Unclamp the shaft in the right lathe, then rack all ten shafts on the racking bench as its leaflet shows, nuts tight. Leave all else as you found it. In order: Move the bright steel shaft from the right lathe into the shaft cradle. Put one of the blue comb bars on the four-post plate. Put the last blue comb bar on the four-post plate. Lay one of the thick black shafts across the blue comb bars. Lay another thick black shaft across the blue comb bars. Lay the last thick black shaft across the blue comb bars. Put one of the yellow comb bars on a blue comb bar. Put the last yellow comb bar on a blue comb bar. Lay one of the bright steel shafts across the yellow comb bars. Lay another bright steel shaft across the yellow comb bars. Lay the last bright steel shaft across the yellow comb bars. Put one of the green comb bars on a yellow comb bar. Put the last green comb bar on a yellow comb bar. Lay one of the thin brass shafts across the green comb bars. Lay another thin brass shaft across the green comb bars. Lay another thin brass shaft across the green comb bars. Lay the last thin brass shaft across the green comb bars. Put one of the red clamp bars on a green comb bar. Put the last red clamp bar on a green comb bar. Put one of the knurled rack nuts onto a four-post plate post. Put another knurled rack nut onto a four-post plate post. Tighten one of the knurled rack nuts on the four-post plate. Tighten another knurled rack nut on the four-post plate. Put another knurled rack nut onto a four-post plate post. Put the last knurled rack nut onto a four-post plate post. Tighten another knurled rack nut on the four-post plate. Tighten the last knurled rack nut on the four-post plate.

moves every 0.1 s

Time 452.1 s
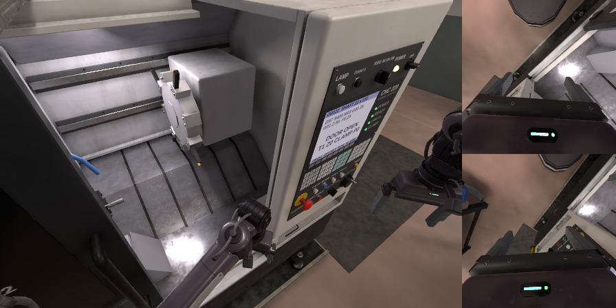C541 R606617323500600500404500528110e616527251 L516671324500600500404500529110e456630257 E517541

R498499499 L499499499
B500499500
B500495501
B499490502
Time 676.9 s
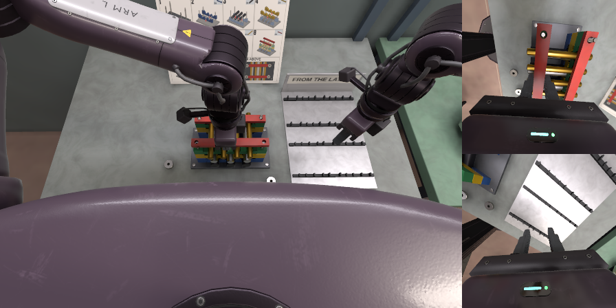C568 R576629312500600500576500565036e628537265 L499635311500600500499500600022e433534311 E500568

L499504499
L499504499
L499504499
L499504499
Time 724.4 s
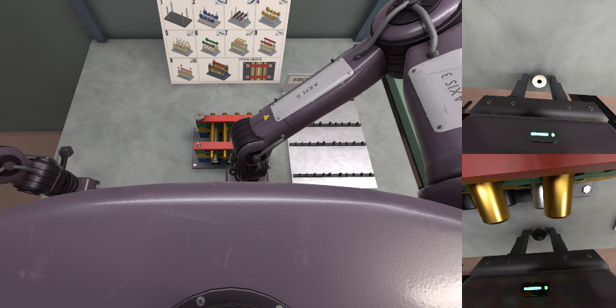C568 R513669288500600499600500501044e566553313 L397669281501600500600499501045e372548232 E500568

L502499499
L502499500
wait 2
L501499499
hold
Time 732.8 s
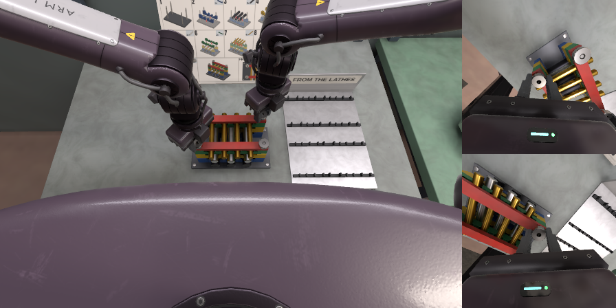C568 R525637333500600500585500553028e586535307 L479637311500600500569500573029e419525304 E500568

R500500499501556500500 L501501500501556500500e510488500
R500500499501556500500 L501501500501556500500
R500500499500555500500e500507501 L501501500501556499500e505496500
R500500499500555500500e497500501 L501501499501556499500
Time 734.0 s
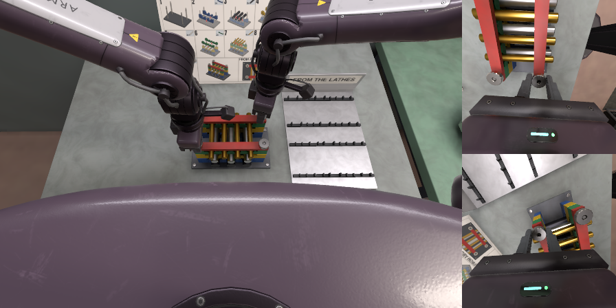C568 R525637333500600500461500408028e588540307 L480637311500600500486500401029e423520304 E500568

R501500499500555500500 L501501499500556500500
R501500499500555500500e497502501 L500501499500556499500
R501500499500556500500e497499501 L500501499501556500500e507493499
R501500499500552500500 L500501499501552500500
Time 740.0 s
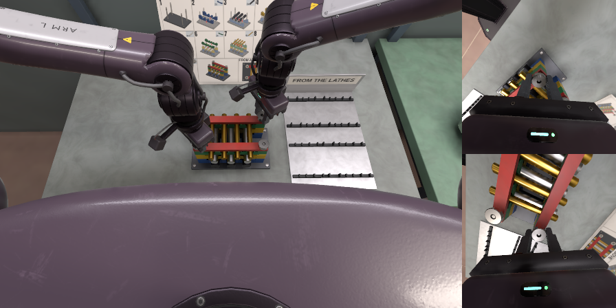C568 R525638333500600500461500592029e581526307 L479638310500600500440501580029e412541304 E500568

R500499499500556500500 L500500499501555500500e506489502
R500499499500555500500 L500500499501556500500
R500499499500555500500 L500500499500556500500
R500499499500556500500 L500500499501556500500e506490501
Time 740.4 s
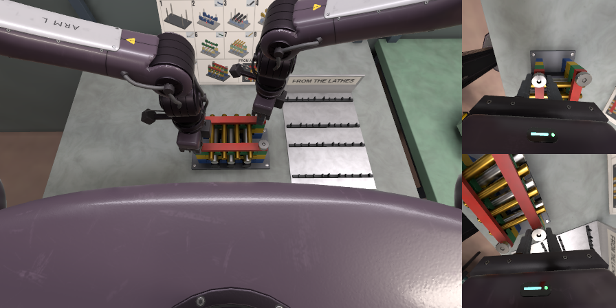C568 R525639333500600500542500591029e585533307 L479639310500600499519501598029e414537305 E500568

R500499499501556500500 L500500500501556500500
R500499499500556500500e504512500 L500500500500555500500
R500499499500556500500 L500500500501555499500e504488499
R500499500500555499500 L500500500501556499500
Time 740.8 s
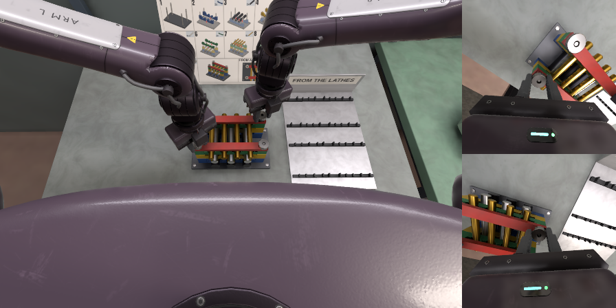C568 R525638333500600500596500528029e587538307 L479638310500600500586500551029e416531305 E500568

R500499500500555500500e502509500 L500500500501556500500
R500499500501556500500e500500500 L500500500501555499500
R501499500500556499500 L501500500501555499500
R501499500500555499500e497498501 L501500500501556500500e510486501
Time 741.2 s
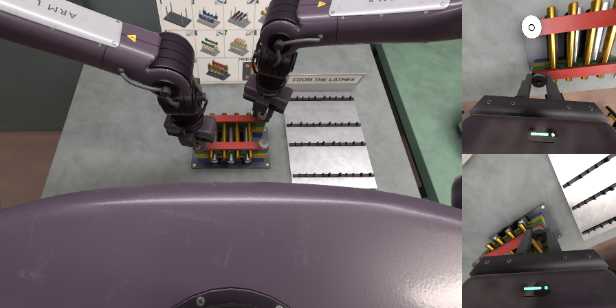C568 R525637333500600500585500447029e588541307 L479638311500600500595500470029e419526305 E500568

R501499499500555499500e499499501 L501500500500556500500
R501499499500556499500e498497501 L501500500500556499500
R501499499500556500500e497498501 L501500500501555499500e502496499
R501499499500555499500e498500501 L501500500501555499500e500500500
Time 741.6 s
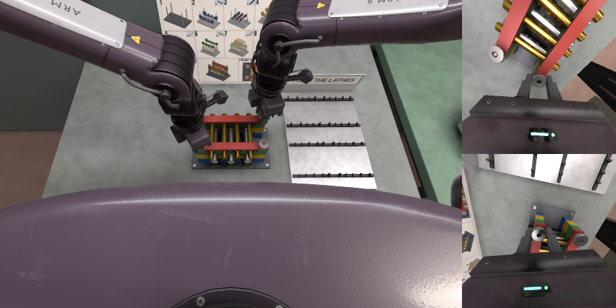C568 R525638333500600500517500401029e588540307 L479638311500600500541500409029e422521305 E500568

R501499499500555499500e498500501 L501499500500556499500e499501500
R501499499500556500500 L501499500500556500500e500502501
R501499499500556500500e498500501 L502500499501555500500e499503501
R501499499500555500500e498499501 L502500499501555499500e499504501
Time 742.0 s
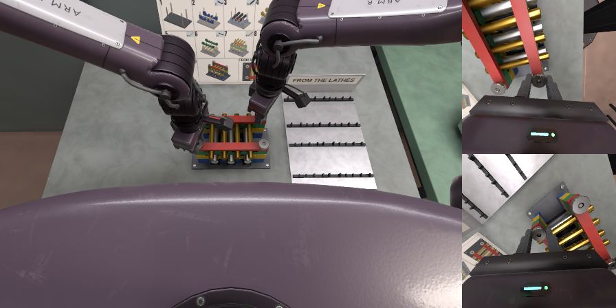C568 R525638333500600500438500422029e588541307 L479638311500600500459500409029e422522304 E500568

R501499498500555500500 L501500499500556499500
R501499498500554500500 L501500499500554500500
R501499498500537500500e501507500 L501499499501537500500
R501499498500514500500
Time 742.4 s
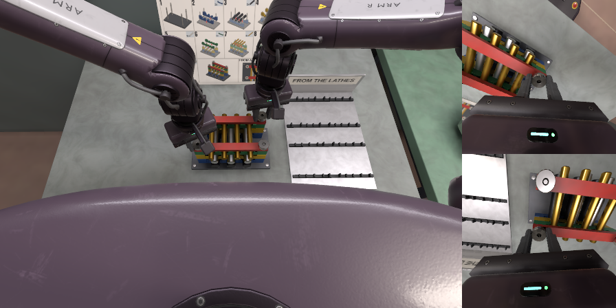C568 R525638333500600500401500483029e589544307 L479639310500600500409500459029e424519304 E500568

L501499499500503500500
R501499498500500500500
hold
R501499498500500500510 L501499499500500500510
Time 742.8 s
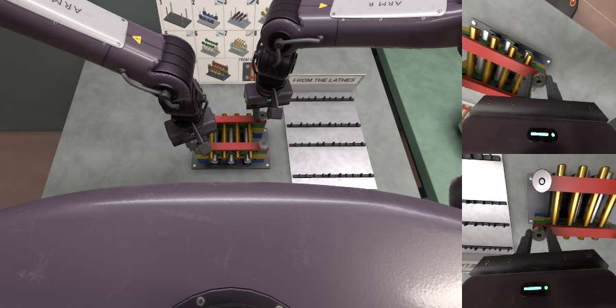C568 R525638333500600500401500486029e589543306 L479638310500600499408500462029e424519304 E500568

R501499498500500500508 L501499499501500500508
hold
hold
hold
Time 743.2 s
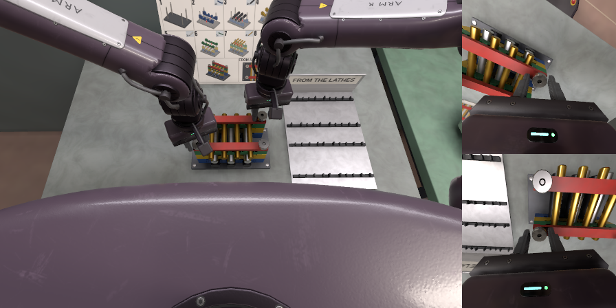C568 R525638333500600500401500486037e589543307 L479638311500600500408500462037e424519304 E500568

L500500498
R499500499500498500500 L500500498500498500500
R499500499500481500500 L499500499499481500500
R499499499500459500500 L499500499500459500500
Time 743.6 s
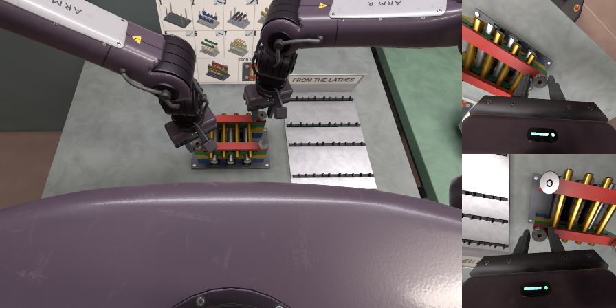C568 R525638333500600500406500466037e589543307 L479638311500600500417500444037e423520304 E500568

R500499499500447500500e494488502 L499500499500447500500e491512502
R500499499500445500500 L500499498500445500500
R500499499500445500500 L500499499500445500500
R500499499500444500500e494487501 L500500499500444500500
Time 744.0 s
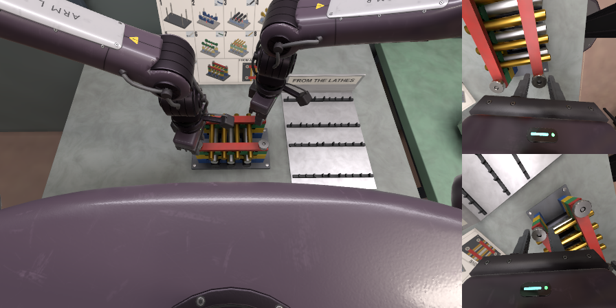C568 R525638333500600499462499407037e587539307 L479639311500600500486500401037e419526305 E500568

R500499499500444500500 L500500499500444500500
R500499499500444500500 L500499499500445500500e494511500
R500500498500445500500e493485500 L500499499500445500500
R500499499501445500500 L500499498500444500500
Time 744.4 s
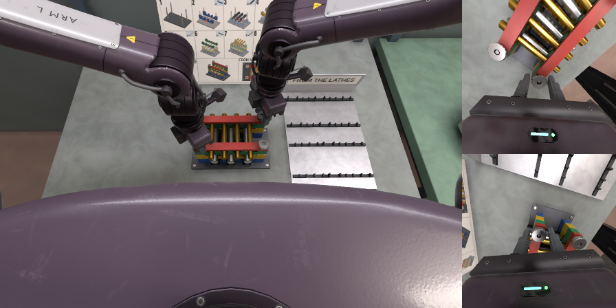C568 R525638333500600500544500410037e584532307 L479638311501600500565499424037e416531305 E500568

R500499499500444500500 L500499499500444500500
R500499499500444500500 L500500499500445500500e496511500
R500499499500445501500e489487500 L500500499499444501500
R500499499500445500500e495493500 L501499499499445501500
